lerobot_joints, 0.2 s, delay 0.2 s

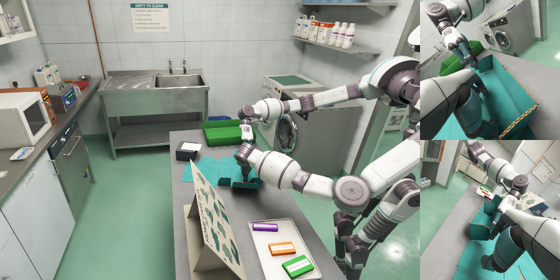R joints 56 39 -50 77 101 -70 -69, 705 -166 63, 1 19 -98, 4 98 19, 28, tips 22 24 153, 23 90 154, 9 54 89. L joints 60 23 -58 71 83 -70 -58, 716 6 15, 0 1 -100, 2 100 1, 39, tips 23 -17 145, 22 -99 146, 8 -54 93. Torso joints 563. Base. Camera 824 1061 843, 7 -87 -50, -100 -9 1
{"right_j1.pos": 55.7, "right_j2.pos": 38.8, "right_j3.pos": -50.4, "right_j4.pos": 76.7, "right_j5.pos": 100.7, "right_j6.pos": -70.2, "right_j7.pos": -69.1, "right_grip.pos": 23, "right_thumb_x.pos": 22.2, "right_thumb_y.pos": 23.9, "right_thumb_z.pos": 152.8, "right_index_x.pos": 22.7, "right_index_y.pos": 90.1, "right_index_z.pos": 153.9, "right_middle_x.pos": 8.6, "right_middle_y.pos": 54.4, "right_middle_z.pos": 89.2, "left_j1.pos": 60.0, "left_j2.pos": 22.9, "left_j3.pos": -58.2, "left_j4.pos": 71.4, "left_j5.pos": 82.9, "left_j6.pos": -69.9, "left_j7.pos": -57.9, "left_grip.pos": 33, "left_thumb_x.pos": 22.9, "left_thumb_y.pos": -17.3, "left_thumb_z.pos": 144.7, "left_index_x.pos": 22.1, "left_index_y.pos": -98.8, "left_index_z.pos": 145.7, "left_middle_x.pos": 8.4, "left_middle_y.pos": -54.4, "left_middle_z.pos": 93.1, "t1.pos": 562.9, "forward.pos": 0.0, "left.pos": 0.0, "turn_left.pos": 0.0}

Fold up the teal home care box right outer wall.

{"right_j1.pos": 59.1, "right_j2.pos": 41.7, "right_j3.pos": -49.3, "right_j4.pos": 76.6, "right_j5.pos": 99.8, "right_j6.pos": -68.9, "right_j7.pos": -63.8, "right_grip.pos": 34, "right_thumb_x.pos": 22.5, "right_thumb_y.pos": 17.1, "right_thumb_z.pos": 144.8, "right_index_x.pos": 22.6, "right_index_y.pos": 97.7, "right_index_z.pos": 144.1, "right_middle_x.pos": 8.6, "right_middle_y.pos": 54.5, "right_middle_z.pos": 93.0, "left_j1.pos": 60.2, "left_j2.pos": 22.4, "left_j3.pos": -59.0, "left_j4.pos": 70.6, "left_j5.pos": 81.7, "left_j6.pos": -69.8, "left_j7.pos": -57.6, "left_grip.pos": 40, "left_thumb_x.pos": 21.9, "left_thumb_y.pos": -14.3, "left_thumb_z.pos": 145.6, "left_index_x.pos": 20.1, "left_index_y.pos": -110.8, "left_index_z.pos": 148.8, "left_middle_x.pos": 8.4, "left_middle_y.pos": -54.4, "left_middle_z.pos": 93.2, "t1.pos": 560.9, "forward.pos": 0.0, "left.pos": 0.0, "turn_left.pos": 0.0}
